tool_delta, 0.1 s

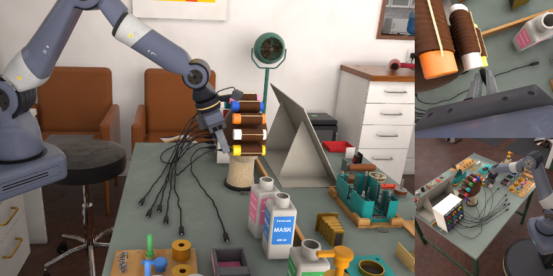R 63 372 1016, 38 92 4, 10 0 -100, 12. Base. Camera 545, 1 32 95, 100 -4 0

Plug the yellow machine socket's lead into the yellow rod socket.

R511501504500501500488 B500500500
